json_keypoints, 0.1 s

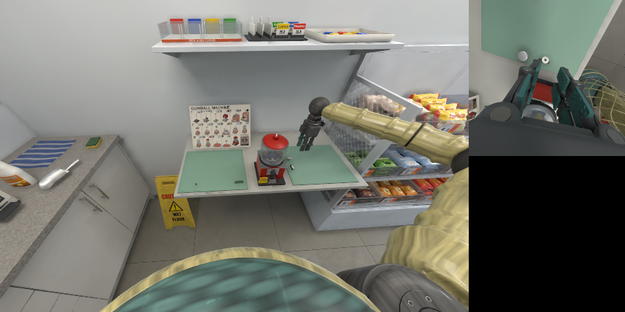R 685 -556 197, 0 1 -100, -99 15 1, 30. Base. Head -14 44. Camera 129 -22 762, 70 -17 -69, -24 -97 0
{"arm": {"points": [685.5, -556.7, 316.9, 709.7, -559.9, 196.8, 660.2, -552.1, 197.1]}, "base": [0.0, 0.0, 0.000], "head": [-0.242, 0.768]}

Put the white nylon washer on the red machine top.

{"arm": {"points": [684.4, -563.7, 260.1, 709.2, -568.4, 140.1, 659.9, -559.8, 140.0]}, "base": [0.0, 0.0, -0.001]}
